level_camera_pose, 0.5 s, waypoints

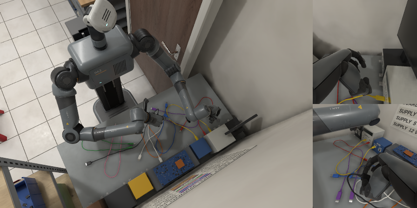R 94 1208 379, 10 89 44, 89 12 -44, 6, tips 16 30 108, 25 60 110, 6 45 64, -13 42 57. L 461 1221 380, 32 89 -32, -53 -11 -84, 16, tips 18 -24 108, 26 -69 109, 6 -44 75, -13 -40 67. Base. Camera 1342, 7 93 36, 100 -7 0
R523802345510589544589512456006t500500500i500500500m500500500r500500500 L615805345532589468447489416016t500500500i500500500m500500500r500500500 B500500500

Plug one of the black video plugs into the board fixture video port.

R544820347503600504596498470000t505526484i498474479r500499500 Lt500501500
